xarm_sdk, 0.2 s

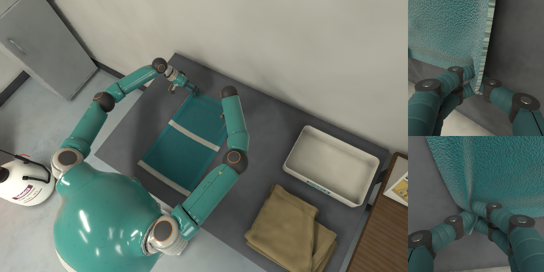R 697 -116 28, 20 6 -98, 0 100 6, 0, tips 0 -11 144, 12 2 146, -12 3 146. L 697 103 32, 20 -57 -79, 16 82 -55, 0, tips 0 5 146, 12 -5 147, -12 -4 146. Base. Camera 164 -422 1170, 28 28 -92, 53 -84 -10
right.set_servo_cartesian([697.1, -115.7, 27.6, 176.3, 11.8, 179.2])
right.set_gripper_position(0)
right.move_thumb(0.0, -10.9, 144.2)
right.move_index(11.5, 1.8, 146.4)
right.move_middle(-11.5, 2.8, 145.5)
left.set_servo_cartesian([697.0, 102.9, 32.2, -145.3, 14.7, 179.2])
left.set_gripper_position(0)
left.move_thumb(0.0, 5.3, 145.6)
left.move_index(11.5, -4.9, 147.4)
left.move_middle(-11.5, -4.5, 146.3)
base.move(0.0, 0.0, 0.0)

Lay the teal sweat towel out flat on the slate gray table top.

right.set_servo_cartesian([698.1, -115.2, 23.5, 178.3, 7.8, 179.0])
right.move_thumb(0.0, -5.9, 140.2)
right.move_index(11.5, 2.8, 143.4)
right.move_middle(-11.5, 5.8, 143.5)
left.set_servo_cartesian([698.1, 102.7, 29.9, -146.9, 12.2, 179.4])
left.set_gripper_position(4)
left.move_thumb(0.0, 1.3, 140.6)
left.move_index(11.5, -3.9, 143.4)
left.move_middle(-11.5, -5.5, 143.3)
base.move(-0.2, 0.0, 0.0)
